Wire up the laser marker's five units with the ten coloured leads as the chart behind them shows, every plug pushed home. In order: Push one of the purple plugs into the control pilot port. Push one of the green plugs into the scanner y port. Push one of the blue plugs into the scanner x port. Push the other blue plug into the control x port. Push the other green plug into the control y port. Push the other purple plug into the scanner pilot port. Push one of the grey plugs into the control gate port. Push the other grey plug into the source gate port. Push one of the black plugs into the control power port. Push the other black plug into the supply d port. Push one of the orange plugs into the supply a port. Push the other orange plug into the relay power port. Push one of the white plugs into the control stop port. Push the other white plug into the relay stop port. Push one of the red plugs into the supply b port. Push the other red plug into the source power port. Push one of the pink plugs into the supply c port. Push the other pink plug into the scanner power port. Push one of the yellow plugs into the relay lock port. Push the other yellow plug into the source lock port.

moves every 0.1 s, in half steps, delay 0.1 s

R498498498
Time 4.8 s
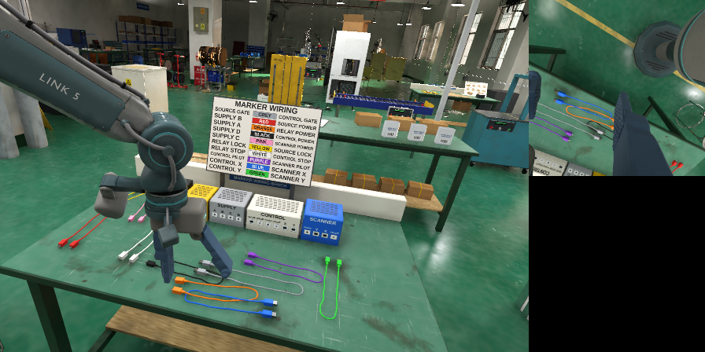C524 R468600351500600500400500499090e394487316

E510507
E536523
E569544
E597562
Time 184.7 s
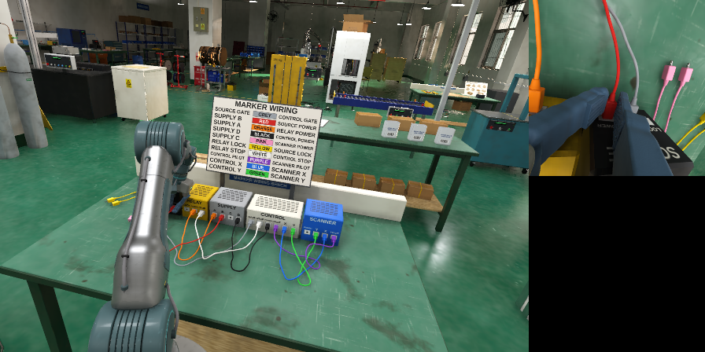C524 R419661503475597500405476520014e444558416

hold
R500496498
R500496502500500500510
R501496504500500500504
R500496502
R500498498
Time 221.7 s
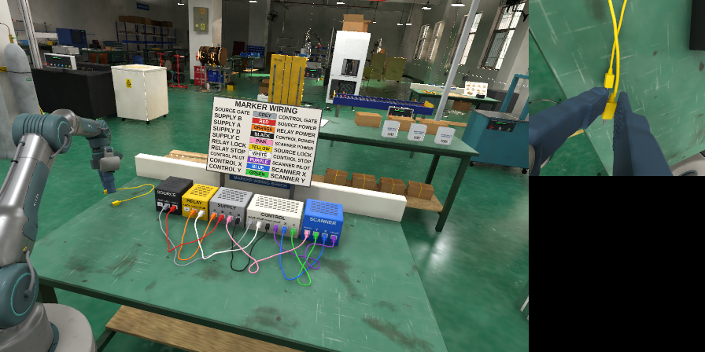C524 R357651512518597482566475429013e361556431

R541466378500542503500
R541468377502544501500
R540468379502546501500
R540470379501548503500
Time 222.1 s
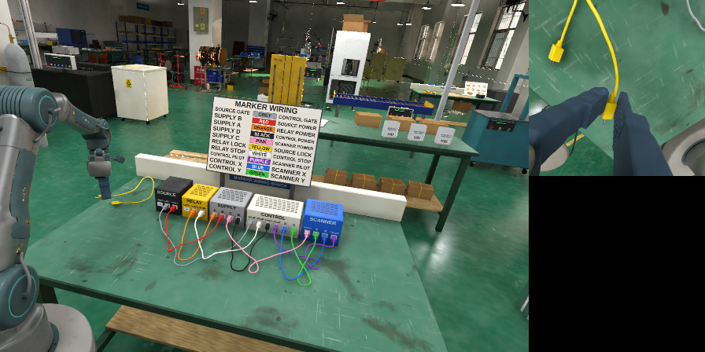C524 R365644487510598480542478412013e368539410

R538470382501550503500
R539468382502552501500
R538468383502554500500
R538470383502556500500
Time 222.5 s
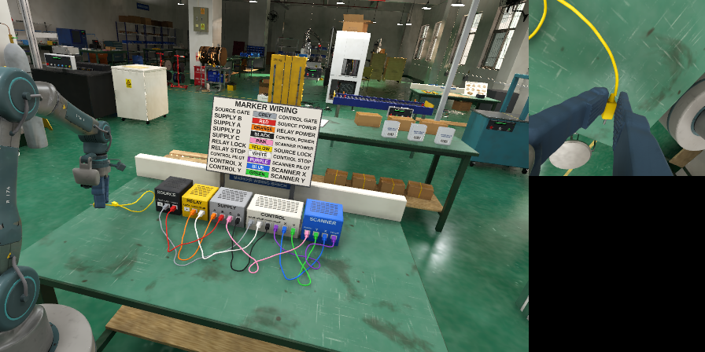C524 R373638462501598481508481402013e373528387

R539470382502556500500
R539470384502556500500
R538470384502556498500
R538470386501556497500
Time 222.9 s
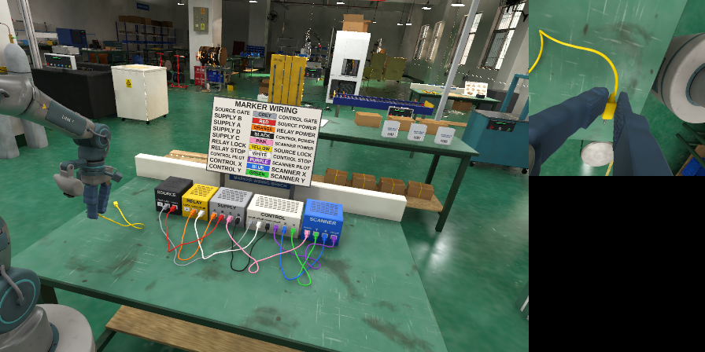C524 R382631435493599486463484408013e373524360

R540470390501556497500
R556478410501556497500
R570490442499554496500
R572510510499554496500
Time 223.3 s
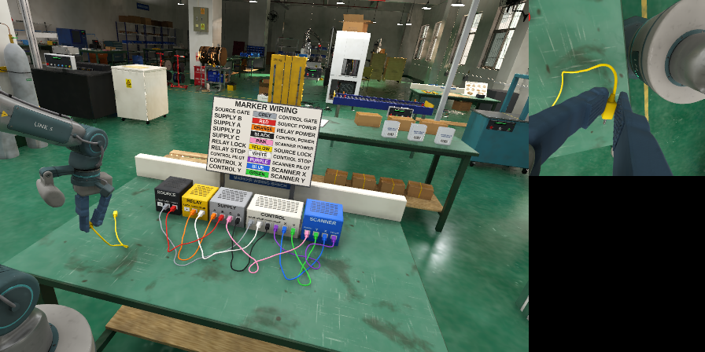C524 R391627417489599491434487426013e366525342

R565526571500554494500
R560536608499552494500
R555538614503550495500
R554536613505550494500
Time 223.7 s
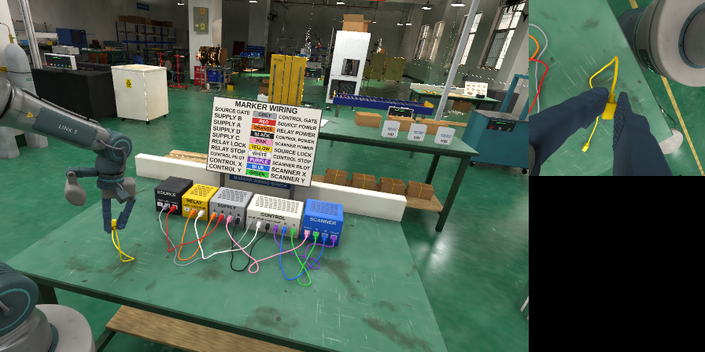C524 R404633431490599494411488457013e375524363

R553536613505548493500
R552536615504546495500
R552538616503544497500
R555538616503540496500
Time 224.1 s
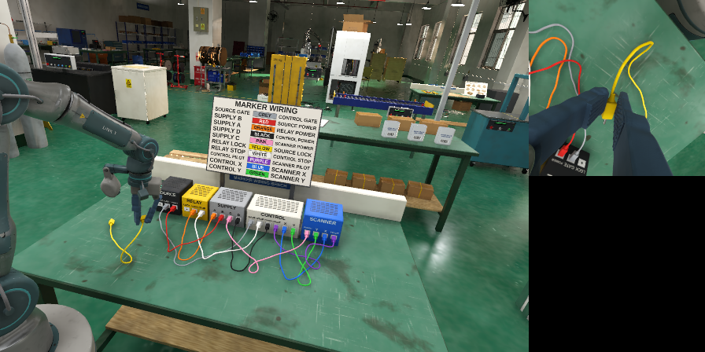C524 R415641455492600499401492489013e386528385

R554540615502536494500
R552546611502532496500
R546552605502528496500
R533554582504518497500
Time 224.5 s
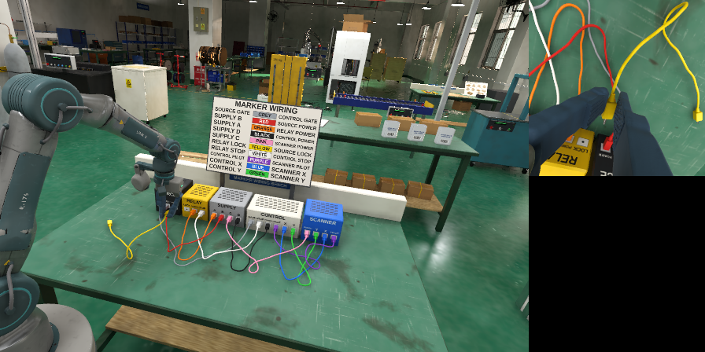C524 R426651478494600500401494515013e396539406

R517550558504508497500
R508534539
R504518530
R501506516
